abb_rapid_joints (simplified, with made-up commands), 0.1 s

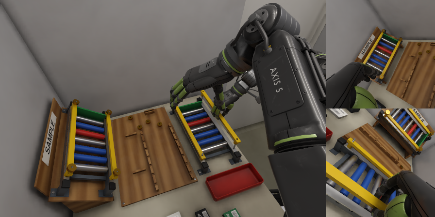R joints 56 74 -72 137 47 -55 36, 380 -207 126, 8 -4 -100, 82 56 5, 13, tips 15 31 124, 24 59 125, 6 59 125, -10 43 56, -22 42 51. L joints 124 32 -82 101 89 -97 69, 456 90 459, 0 0 -100, -100 0 0, 96, tips 15 12 123, 21 -106 124, 4 -106 125, -13 -107 122, -28 -104 102. Torso joints 465. Base. Camera 419 442 782, 26 -67 -70, -95 -30 -6
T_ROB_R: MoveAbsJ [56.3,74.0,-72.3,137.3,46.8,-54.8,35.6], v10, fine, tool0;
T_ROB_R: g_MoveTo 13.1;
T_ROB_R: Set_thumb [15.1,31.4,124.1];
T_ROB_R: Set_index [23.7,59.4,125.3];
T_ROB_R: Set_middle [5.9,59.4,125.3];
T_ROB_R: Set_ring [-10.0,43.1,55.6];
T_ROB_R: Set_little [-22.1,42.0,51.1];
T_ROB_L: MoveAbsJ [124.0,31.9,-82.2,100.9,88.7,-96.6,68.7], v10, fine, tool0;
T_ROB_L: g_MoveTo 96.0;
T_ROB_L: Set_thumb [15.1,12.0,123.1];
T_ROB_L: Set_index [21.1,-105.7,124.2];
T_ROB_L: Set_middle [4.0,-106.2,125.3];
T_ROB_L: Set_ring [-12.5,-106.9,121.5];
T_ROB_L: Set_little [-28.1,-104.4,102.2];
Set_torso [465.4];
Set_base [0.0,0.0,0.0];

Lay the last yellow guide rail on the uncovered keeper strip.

T_ROB_R: MoveAbsJ [55.9,73.5,-72.5,137.4,45.2,-55.5,36.7], v20, fine, tool0;
T_ROB_R: g_MoveTo 0.0;
T_ROB_R: Set_thumb [16.2,47.4,119.1];
T_ROB_R: Set_index [22.5,52.2,123.1];
T_ROB_R: Set_middle [5.4,50.5,121.3];
T_ROB_R: Set_ring [-10.1,43.4,55.4];
T_ROB_R: Set_little [-21.4,41.1,50.9];
Set_base [-0.2,0.0,0.0];
